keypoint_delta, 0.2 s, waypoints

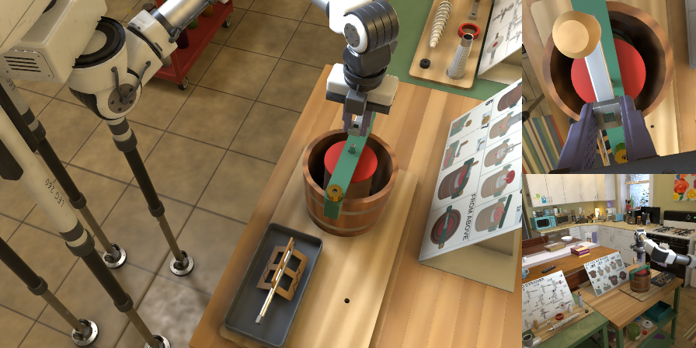R 139 704 616, 0 100 0, 92 0 -38, 22. Camera 987, -4 81 59, 100 5 0

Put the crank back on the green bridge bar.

R500531501521500492480500509
